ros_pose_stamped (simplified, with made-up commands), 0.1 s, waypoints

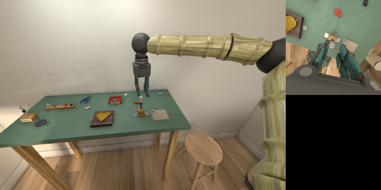R 657 -81 179, 0 0 -100, 8 -100 0, 29. Camera 139 -13 468, 84 -12 -53, -14 -99 0
pose: {position: {x: 0.6566, y: -0.0809, z: 0.1795}, orientation: {x: 0.999, y: 0.041, z: 0.001, w: 0.002}}
gripper: {position: 0.0293}

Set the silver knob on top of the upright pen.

pose: {position: {x: 0.6608, y: -0.1219, z: 0.1795}, orientation: {x: 0.999, y: 0.040, z: 0.001, w: -0.002}}
